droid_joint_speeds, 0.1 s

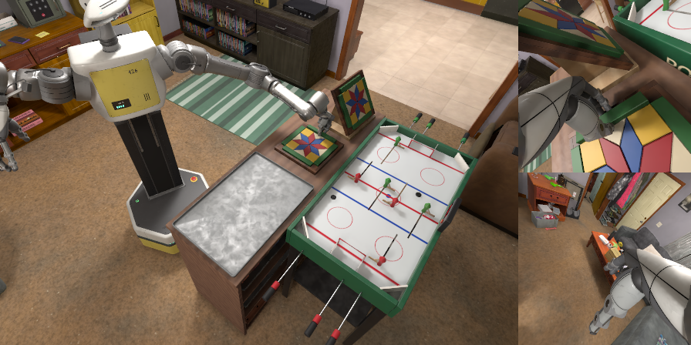R joints 90 115 -55 134 -85 89 -112, 376 -367 437, -1 0 -100, 91 -42 0, 104, tips 9 -10 133, 25 112 135, 7 113 135, -11 113 131. L joints 3 63 1 76 38 -91 99, 411 806 41, 7 -18 -98, 36 -91 19, 22, tips 15 -31 134, 26 -69 135, 7 -69 135, -11 -45 62. Torso joints 748. Base. Camera 1293 -21 1129, -56 30 -77, 46 89 0

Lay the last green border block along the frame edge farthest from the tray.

[0.00, 0.00, 0.00, 0.00, 0.00, 0.00, 0.00, 0.00, 0.000, 0.000, 0.000, 0.000, 0.000, 0.000, 0.000, 0.000, 0.000, 0.000, 0.000, 0.000, 0.00, 0.00, 0.00, 0.00, 0.00, 0.00, 0.00, 0.93, 0.000, 0.000, 0.000, -0.005, -0.006, 0.009, 0.002, -0.001, 0.012, 0.000, 0.000, 0.000, 0.000, 0.000, 0.000, 0.00]
